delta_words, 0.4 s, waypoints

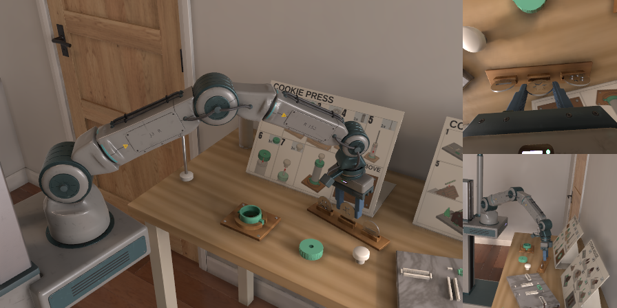R 291 831 1085, 7 99 7, -68 0 74, 48. Base. Camera 887, -1 52 86, 100 3 0

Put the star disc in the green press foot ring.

R left 63 up 40 away 6 tipaway 11 ccw 19 tipright 8 close 5 B500500500
